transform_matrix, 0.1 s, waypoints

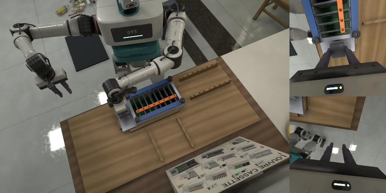R 361 -390 149, 0 0 -100, 29 -96 0, 39. L 480 -101 87, -1 0 -100, 96 29 -1, 56. Base. Camera 869 39 1006, -45 -2 -89, 10 99 -7
right matrix: 0.958 0.288 0.001 0.361 0.288 -0.958 0.003 -0.390 0.002 -0.003 -1.000 0.149; gripper: 0.039
left matrix: -0.286 0.958 -0.008 0.480 0.958 0.286 -0.001 -0.101 0.002 -0.008 -1.000 0.087; gripper: 0.056
base: 0.000 0.000 0.000

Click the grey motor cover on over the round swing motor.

right matrix: 0.957 0.291 0.004 0.360 0.291 -0.957 0.002 -0.390 0.005 -0.001 -1.000 0.149
left matrix: -0.290 0.957 -0.007 0.479 0.957 0.290 0.003 -0.101 0.005 -0.006 -1.000 0.074; gripper: 0.048
